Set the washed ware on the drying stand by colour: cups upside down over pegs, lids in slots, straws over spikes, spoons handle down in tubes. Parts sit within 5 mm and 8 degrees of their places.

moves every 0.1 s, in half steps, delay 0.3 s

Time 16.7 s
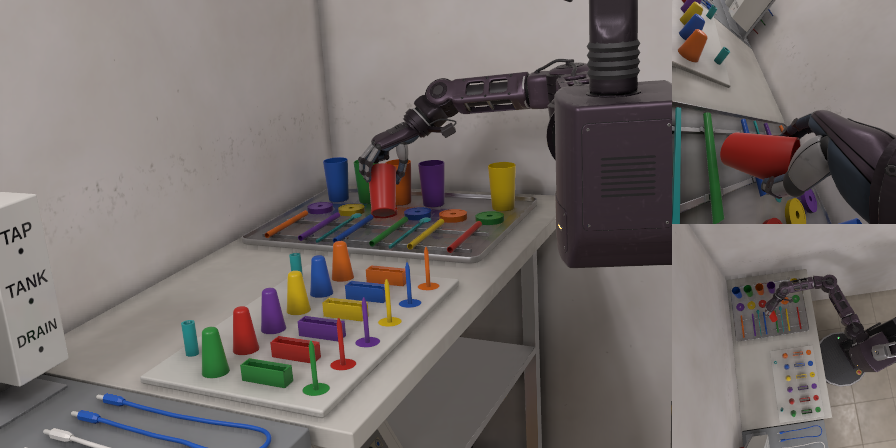C518 R509612680473596500406474480049t513508604i520569605m506570605r491535547l482535543e600570655

R415510449465524496500
R415510449464522495500
R416510448466522495500
R416510448466522495500
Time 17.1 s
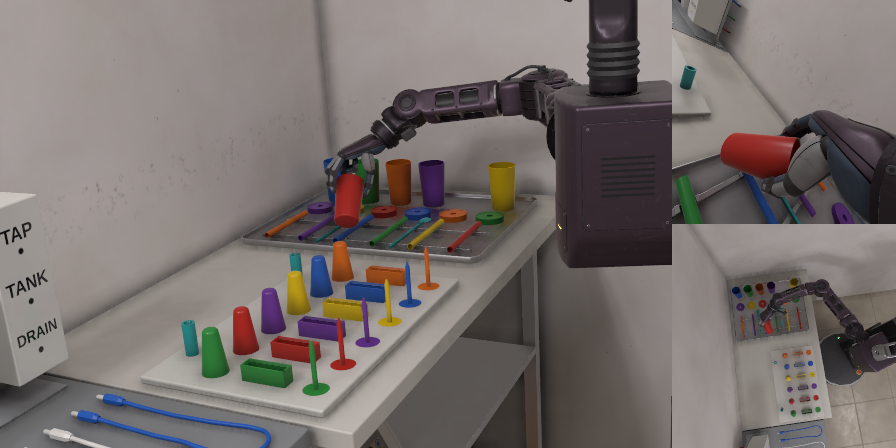C518 R494614671475596484403475499049t513508604i520569605m506570605r491535547l482535543e590572656

R416510448466524495500
R416510448465524496500e426506485
R416512448466524495500e423506480
R417516449466524495500e422508476
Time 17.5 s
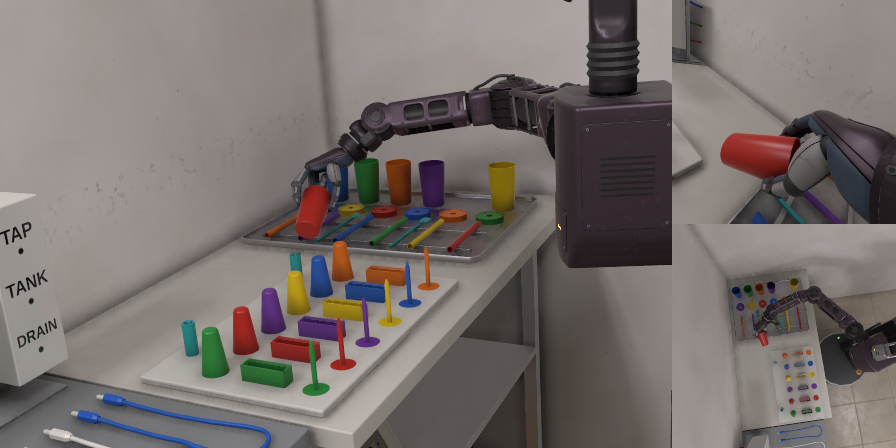C518 R475616659475590463404482522049t513508604i520569605m506570605r491535547l482535543e572575654

R419524448466522495500
R433536457469520495500
R455556469476516498500
R478564484486510498500
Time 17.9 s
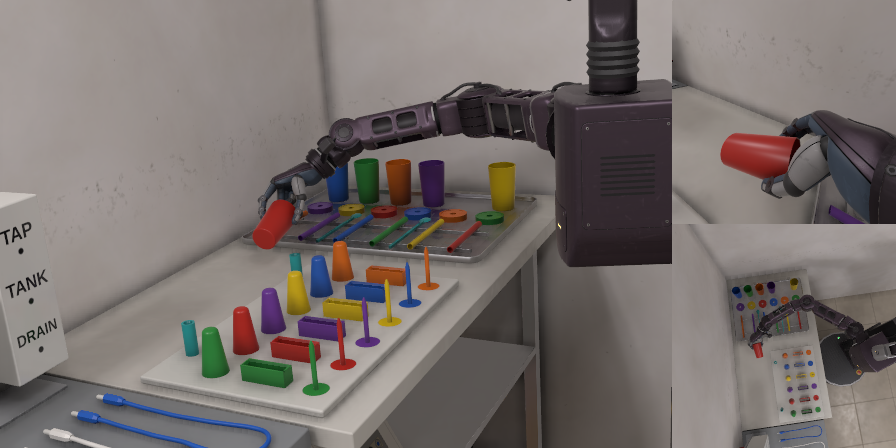C518 R460619650472581449408492538049t513508604i520569605m506570605r491535547l482535543e561576651

R492554493494506499500
R500534497
R503514498
hold
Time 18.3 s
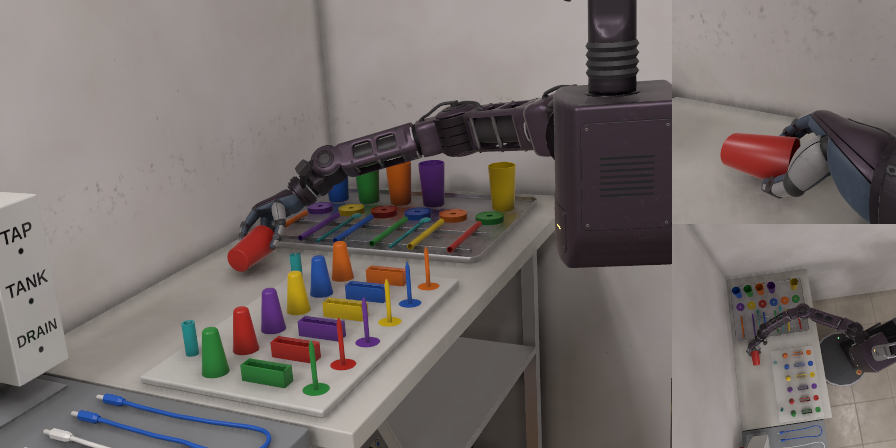C518 R451630644468574440412500547049t513508604i520569605m506570605r491535547l482535543e550583645

Rt502515498r500501500
hold
R500498497
hold
